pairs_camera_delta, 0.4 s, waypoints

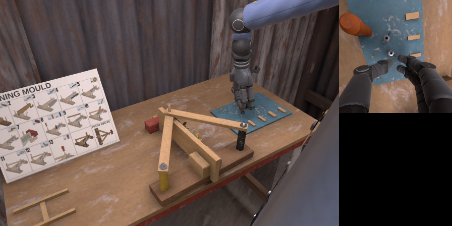R 309 -38 1234, 13 84 53, 29 48 -83, 8, tips 0 -17 177, 15 14 178, -15 14 178. Base. Camera 1593, -3 -81 -59

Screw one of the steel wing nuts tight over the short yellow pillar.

position x=+3 y=+17 z=+9 rotation rx=-0.4 ry=-9.3 rz=-6.8 thumb thumb_x=+0 thumb_y=+0 thumb_z=+0 index index_x=+0 index_y=+0 index_z=+0 middle middle_x=+0 middle_y=+0 middle_z=+0 | base forward=+0 left=+0 turn_left=+0.0
